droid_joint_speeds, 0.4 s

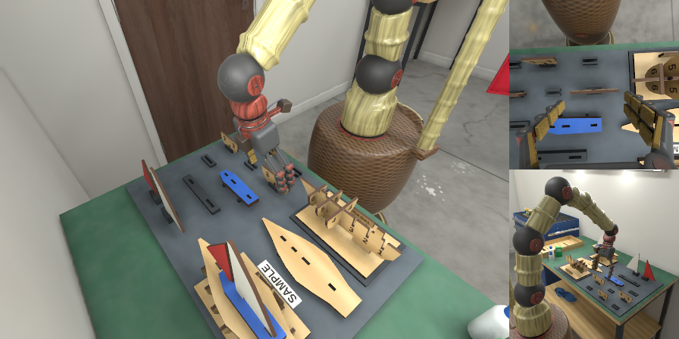R joints -10 7 24 98 1 63 4, 490 88 877, -22 -3 -97, -10 99 0, 118. Torso joints 56. Base. Camera 765 501 1361, -36 -63 -69, -85 52 -4

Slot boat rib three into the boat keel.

[0.00, 0.02, 0.02, 0.01, 0.00, -0.04, 0.00, 0.11, 0.000, 0.000, 0.000, 0.000]
